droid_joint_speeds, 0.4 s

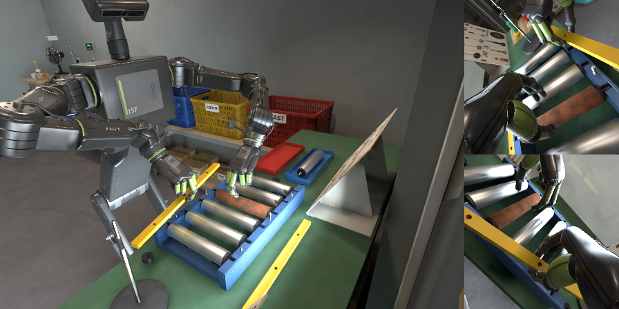R joints 93 40 -119 137 32 -71 99, 365 -97 113, -1 1 -100, 97 25 -1, 17, tips 15 30 125, 23 62 125, 5 61 125, -10 43 56, -22 41 51. L joints 77 31 -91 87 103 -52 -42, 482 31 109, 1 0 -100, -2 100 0, 50, tips 15 -14 124, 24 -79 126, 6 -80 125, -10 -40 66, -22 -39 60. Torso joints 454. Base. Camera 916 -529 562, -57 70 -43, 79 61 -6

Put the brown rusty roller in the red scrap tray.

[0.00, 0.00, 0.00, 0.00, 0.00, 0.00, 0.00, 0.98, 0.000, 0.000, 0.000, 0.000, 0.000, 0.000, 0.000, 0.000, 0.000, 0.000, 0.000, 0.000, 0.000, 0.000, 0.000, -0.14, -0.04, -0.01, -0.10, -0.05, 0.08, -0.11, 0.48, 0.000, 0.000, 0.000, 0.000, 0.000, 0.000, 0.000, 0.000, 0.000, 0.000, 0.000, 0.000, 0.000, 0.000, 0.000, 0.000, 0.000, 0.000, 0.000]
